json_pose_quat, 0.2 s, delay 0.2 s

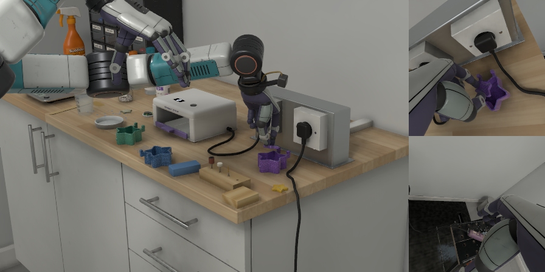R 498 1 342, 0 0 -100, 100 0 0, 93, tips 15 -10 122, 21 103 119, 4 105 123, -13 105 119, -28 101 98. L 660 431 69, -11 -25 -96, -38 -88 28, 0, tips 23 -53 116, 21 -84 123, 7 -36 87, -9 -32 81, -18 -32 72. Camera 720 -1048 627, -12 93 -34, 99 12 -3
{"right": {"position": [0.498, 0.001, 0.342], "rotation": [0.000, 0.707, 0.707, 0.000], "gripper": 0.093, "thumb": [0.015, -0.010, 0.122], "index": [0.021, 0.103, 0.119], "middle": [0.004, 0.105, 0.123], "ring": [-0.013, 0.105, 0.119], "little": [-0.028, 0.101, 0.098]}, "left": {"position": [0.660, 0.431, 0.069], "rotation": [0.136, 0.970, -0.199, -0.029], "gripper": 0.000, "thumb": [0.023, -0.053, 0.116], "index": [0.021, -0.084, 0.123], "middle": [0.007, -0.036, 0.087], "ring": [-0.009, -0.032, 0.081], "little": [-0.018, -0.032, 0.072]}}

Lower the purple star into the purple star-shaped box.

{"right": {"position": [0.498, 0.001, 0.341]}, "left": {"position": [0.660, 0.430, 0.050], "rotation": [0.136, 0.970, -0.200, -0.029], "thumb": [0.023, -0.055, 0.115], "index": [0.021, -0.081, 0.123], "middle": [0.006, -0.036, 0.088]}}
